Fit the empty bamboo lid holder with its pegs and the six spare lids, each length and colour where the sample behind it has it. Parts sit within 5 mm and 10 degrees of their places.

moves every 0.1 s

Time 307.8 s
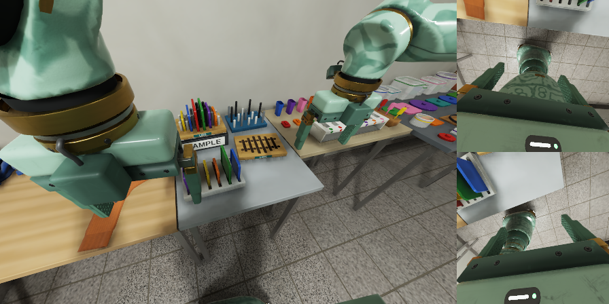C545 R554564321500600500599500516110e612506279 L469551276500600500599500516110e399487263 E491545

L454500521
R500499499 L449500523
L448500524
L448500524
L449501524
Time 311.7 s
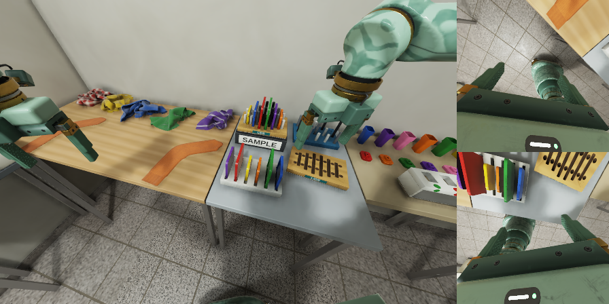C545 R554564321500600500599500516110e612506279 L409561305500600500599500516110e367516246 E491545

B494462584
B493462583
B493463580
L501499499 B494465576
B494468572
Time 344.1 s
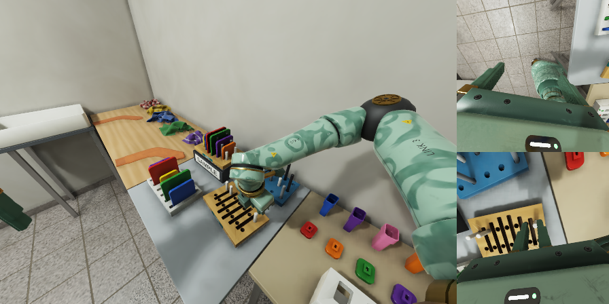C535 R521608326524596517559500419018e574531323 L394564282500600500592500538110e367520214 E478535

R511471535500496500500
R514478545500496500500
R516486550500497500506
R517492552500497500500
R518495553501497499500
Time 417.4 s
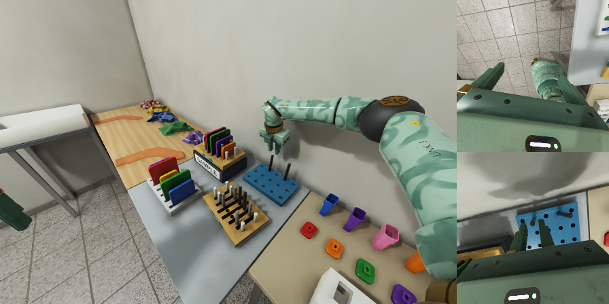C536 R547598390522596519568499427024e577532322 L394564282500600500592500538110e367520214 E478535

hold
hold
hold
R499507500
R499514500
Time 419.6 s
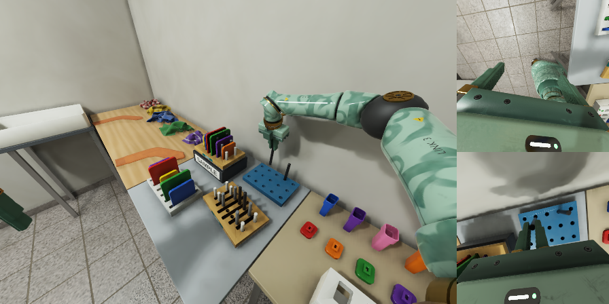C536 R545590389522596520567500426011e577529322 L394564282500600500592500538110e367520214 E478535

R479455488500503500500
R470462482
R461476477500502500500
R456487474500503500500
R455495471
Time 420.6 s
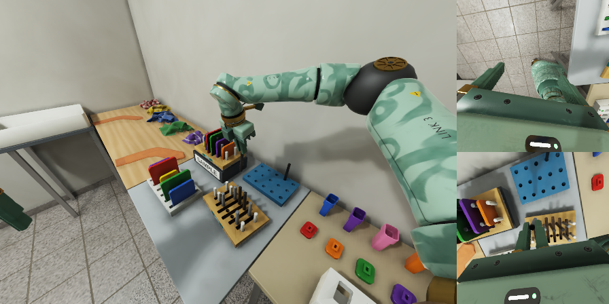C535 R507576358524595519561500421011e561516321 L394564282500600500592500538110e367520214 E478535

R475503452499502501500
R478508452499502501500
R481520456499503500500
R484532463
R489540476499502501500
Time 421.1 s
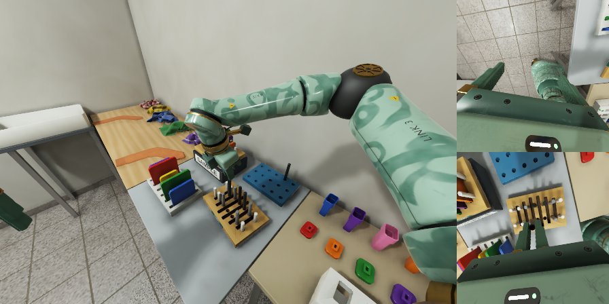C535 R497584337525595517558500419011e555518323 L394564282500600500592500538110e367520215 E478535

R495541487500502501500
R499533494
R500522498
R500511499
hold
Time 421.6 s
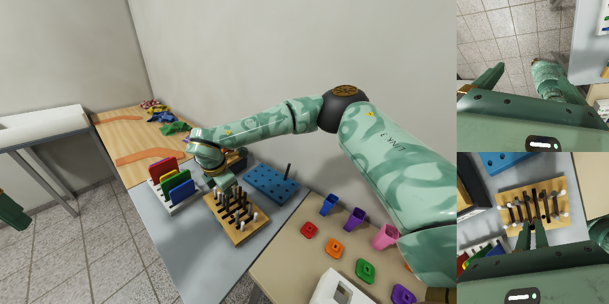C535 R496599334524596517557500418011e552527325 L394564282500600500592500538110e367520214 E478535

hold
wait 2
R500504500
R500508500501500499500
R500511500
R500510500
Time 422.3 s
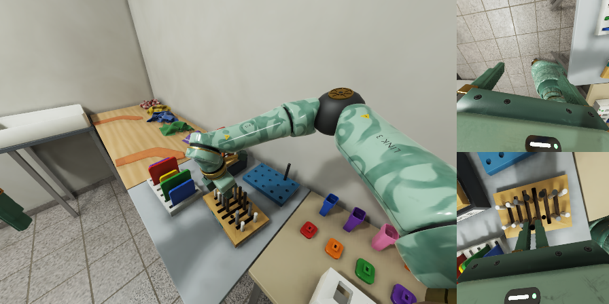C535 R496602334525595518557500418011e551529325 L394564282500600500592500538110e367520214 E478535

R500511500501500500500
R500512499
R500514500
R501514500
R501510500
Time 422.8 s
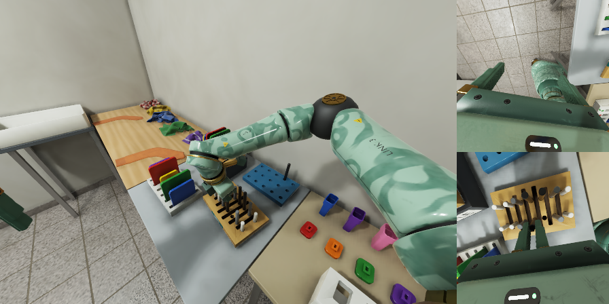C535 R495606334525595519557501418011e550531326 L394564282500600500592500538110e367520215 E478535

hold
hold
R501504501
R501500501499500500510
R501499500499500501507
R501499500
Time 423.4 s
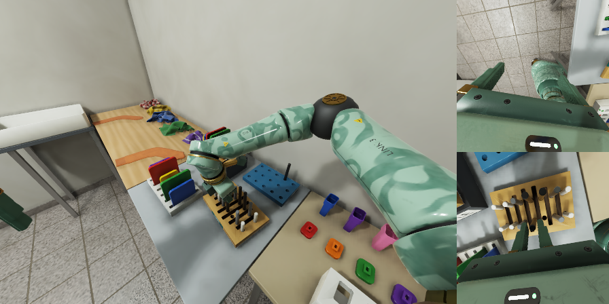C536 R496606334525595518557501418018e551531326 L394564282500600500592500538110e367520214 E478535

hold
hold
hold
R500491500
R501482500
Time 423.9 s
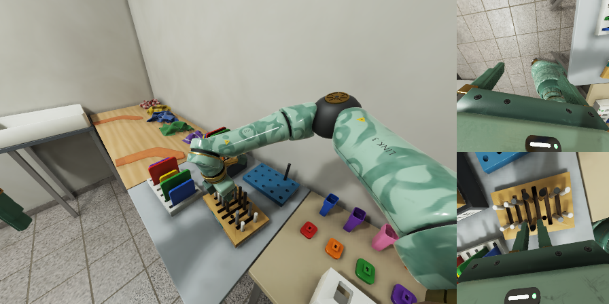C536 R496604334524595518557501418018e551530326 L394564282500600500592500538110e367520214 E478535

R506476503500499500500
R513476507500498500500
R527483517500498500500
R540491525500498499500
R548497529500497499500
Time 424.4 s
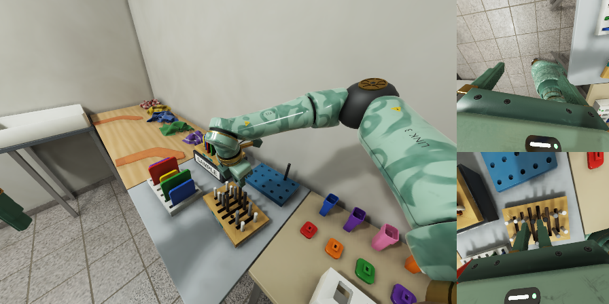C535 R509595342524595519560501420018e562524324 L394564282500600500592500538110e367520214 E478535

R549499530500497500506
R549499530500497500500
R549499530
R549500530500498499500
R549500530500497499500
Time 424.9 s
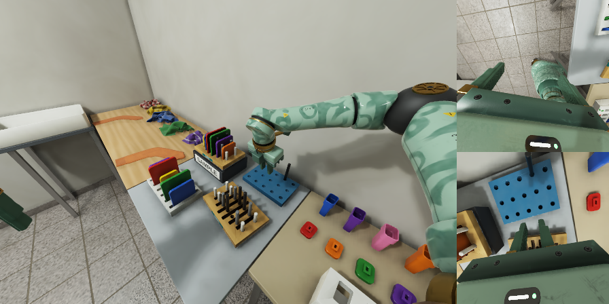C535 R535596358523595519564500423024e583525318 L394564282500600500592500538110e367520214 E478535

R549499530500497500500
R549499530500497500500
R547501529
R542503526500498499500
R530507518500498499500
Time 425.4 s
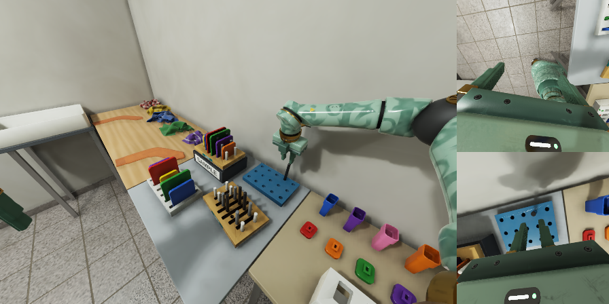C535 R557596372522596519567500426024e595528312 L394564282500600500592500538110e367520214 E478535

R518510510501498500500
R507507504
hold
hold
hold
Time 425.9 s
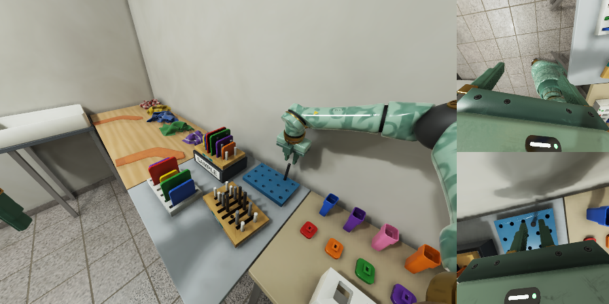C535 R561599375521596520568500427024e597530312 L394564282500600500592500538110e367520214 E478535

R501504501498500501500
R503508503497500503500
R502512502498500503500
R501514500
R500513499
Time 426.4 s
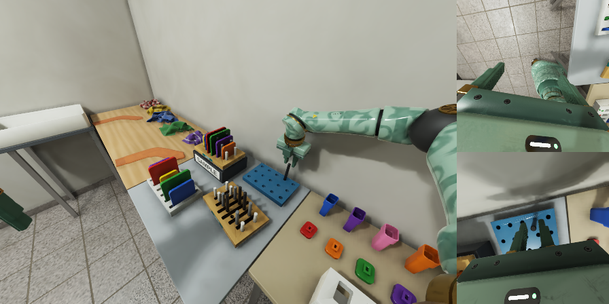C535 R562604376518597517568500427024e597532312 L394564282500600500592500538110e367520214 E478535

R500511499
hold
hold
hold
R500500499500500500476
hold
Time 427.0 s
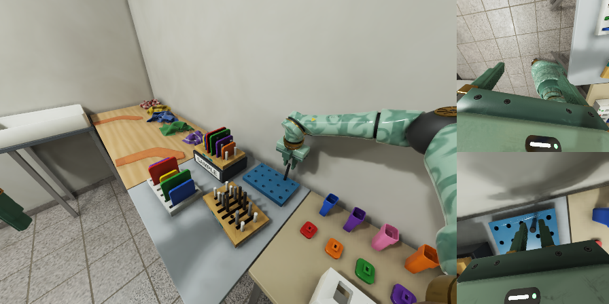C535 R562607376518597518568500427017e596533313 L394564282500600500592500538110e367520214 E478535

hold
hold
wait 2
R500492500
R500483500
R499475500
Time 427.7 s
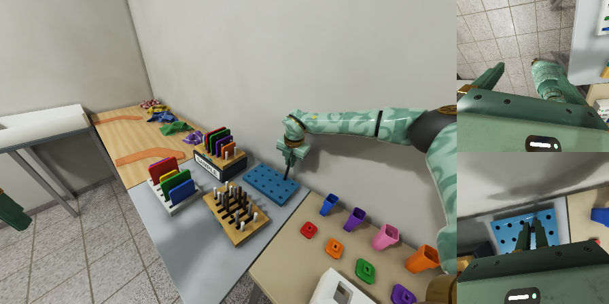C536 R562604376518597518568500427011e597532312 L394564282500600500592500538110e367520214 E478535

R499469499
R496460498500501499500
R492452497500502499500
R484450495500503499500
R477454492
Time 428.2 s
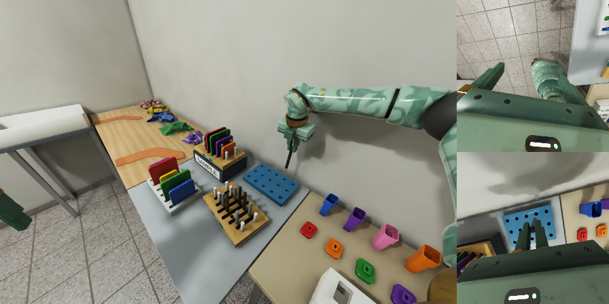C535 R558582374519597517566500425011e595523311 L394564282500600500592500538110e367520214 E478535

R467464488501502499500
R458475484501502500500
R452487481500502500500
R451496479500502500500
R452500475500502500500
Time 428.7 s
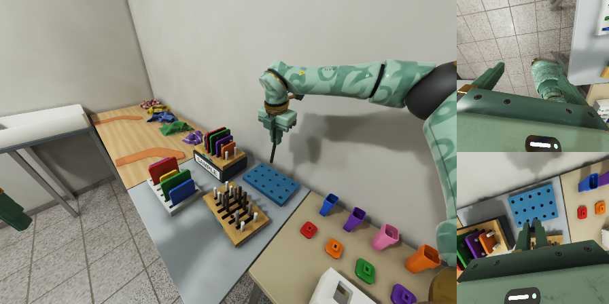C535 R537571366521596518564500423011e584515315 L394564282500600500592500538110e367520214 E478535

R454500472500502500500
R458500467
R461500463500502500500
R464500460
R466501458500502500500
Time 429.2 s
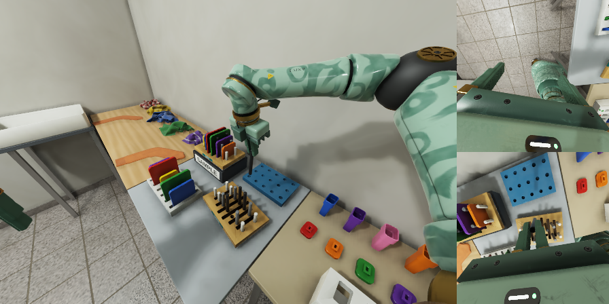C535 R514571348523596518561500421011e571512318 L394564282500600500592500538110e367520214 E478535

R469509458500502500500
R473519460499502500500
R479532467499502500500
R484541475500502500500
R491545485500502500500
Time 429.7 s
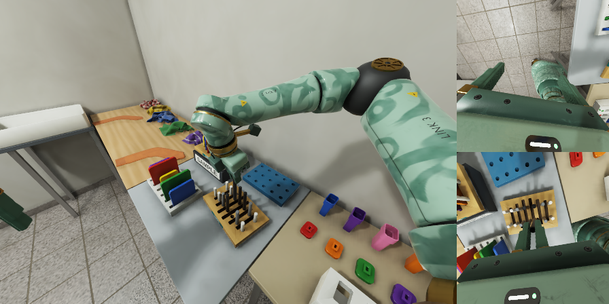C535 R501584330525595517558500418011e559517322 L394564282500600500592500538110e367520215 E478535

R496543492
R499534496
R500522498
R500510500
hold
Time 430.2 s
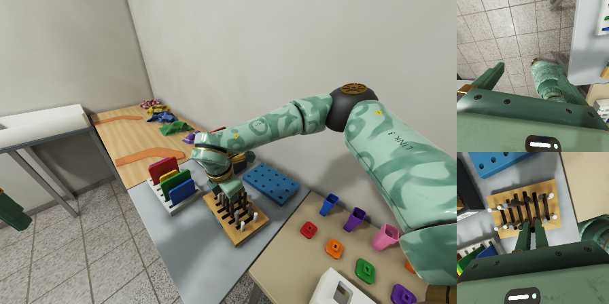C535 R500599328525595517557500418011e556526325 L394564282500600500592500538110e367520214 E478535

R500500500500501500500
hold
hold
R502502500499500502500
R503506501499500504500
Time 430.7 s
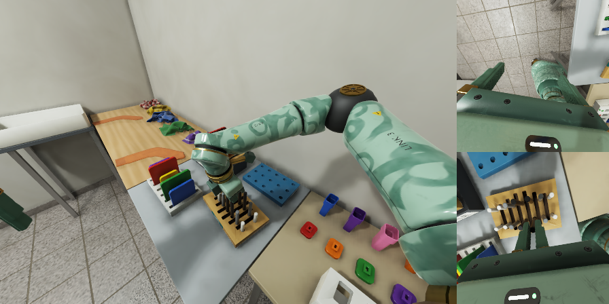C535 R500600328524596516556500417011e556527325 L394564282500600500592500538110e367520214 E478535

R502510501499500503500
R501512500
R500512500
R500512499
R500514499
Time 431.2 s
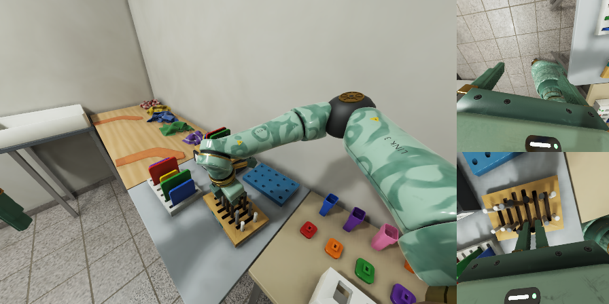C535 R501605329522596516556501417011e557531326 L394564282500600500592500538110e367520215 E478535

R501514500
R501510500
hold
hold
R501504500
R501500500499500500510
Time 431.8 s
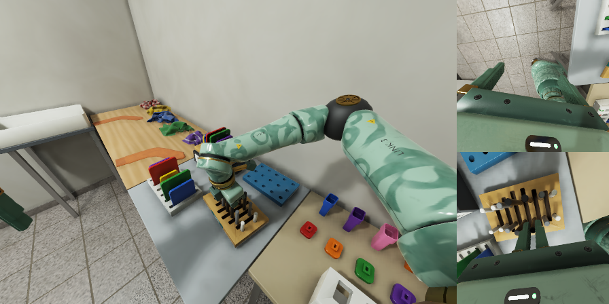C535 R500606329522596515556501417011e557532326 L394564282500600500592500538110e367520215 E478535

R501499500500500500507
R501499500500500500500
hold
hold
hold
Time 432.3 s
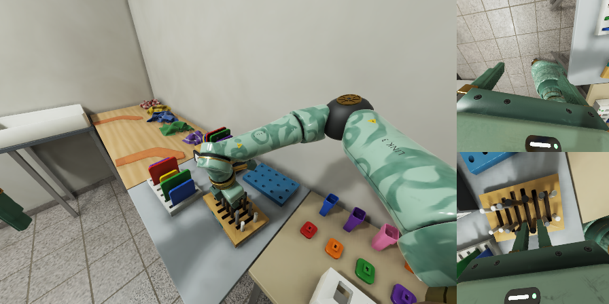C535 R501606328522596515556500417018e557532326 L394564282500600500592500538110e367520214 E478535

R500492500
R500484500
R500477499500500501500
R501473499499500501500
R502464500498500503500
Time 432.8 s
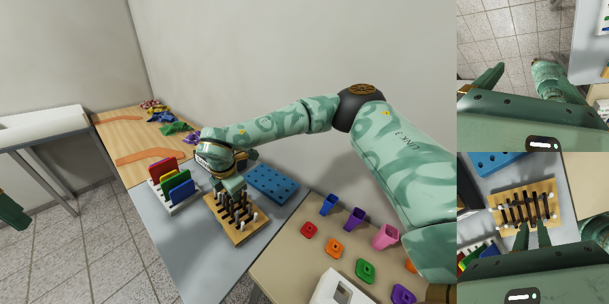C535 R501596328520597514557500418018e559526325 L394564282500600500592500538110e367520214 E478535

R504456501497500504500
R510453502496500505500
R516454504496500505500
R524457507496500506500
R531463509496500506500
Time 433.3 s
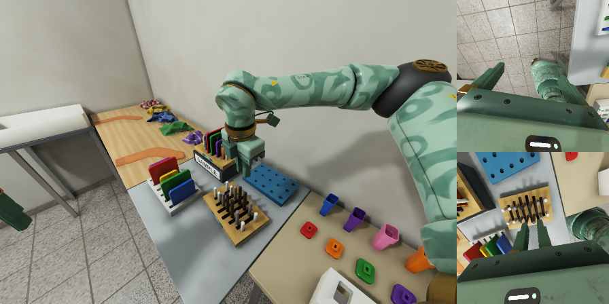C535 R509572331510599508557501418018e573516319 L394564282500600500592500538110e367520214 E478535

R538471510496500505500
R542478511496500505500
R542486512496500504500
R540493511497500503500
R531497508498500502500
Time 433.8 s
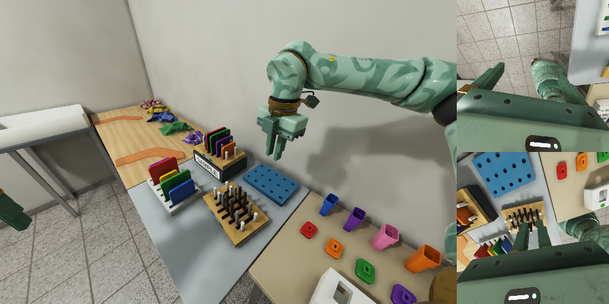C535 R530564336501600501557500418018e594517310 L394564282500600500592500538110e367520214 E478535

R520499506499500501500
R510500503
R503500501
hold
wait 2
B500501494
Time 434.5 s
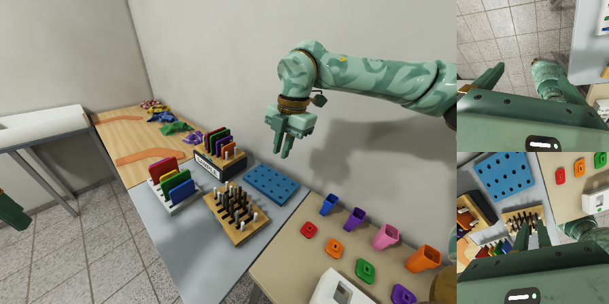C535 R533564338500600500557500418018e598519308 L394564282500600500592500538110e367520214 E478535

B500503484
B499505471
B499507460
B499509449
B499511441
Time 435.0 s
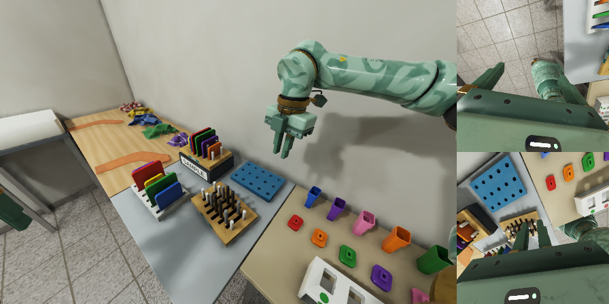C535 R533564338501600500557500418018e598519308 L394564282500600500592500538110e367520214 E478535

B499512433
B500513427
B500514422
B499514420
B499514421
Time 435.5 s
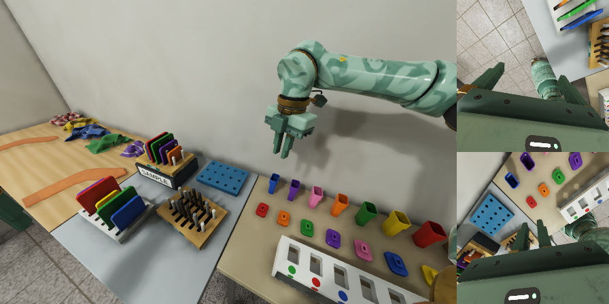C536 R533564337500600500557500418018e600519304 L394564282500600500592500538110e367520218 E478535

B499514423
B499513426
B499512431
B499511438
B499510447
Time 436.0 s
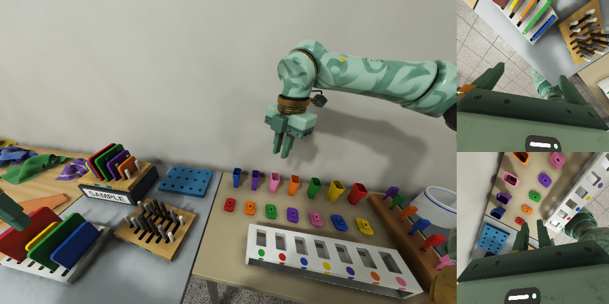C536 R533564338500600500557500418018e598519308 L394564282500600500592500538110e367520214 E478535

B500508457
B500506468
B500503479
hold
hold
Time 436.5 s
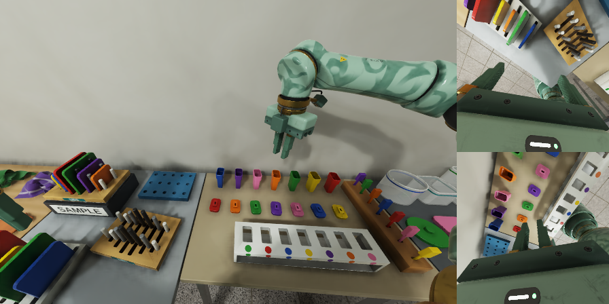C535 R533564338500600500557500418018e598519308 L394564282500600500592500538110e367520214 E478535

hold
hold
hold
hold
E508500
E531500
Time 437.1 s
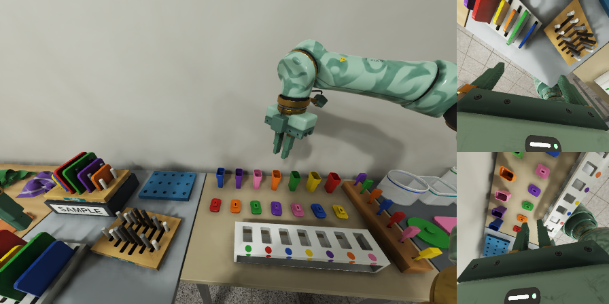C535 R534564337501600500557500418018e598519307 L394564282500600500593500538110e367520215 E478535

E564499
E597499
E619499
E624499
E610498
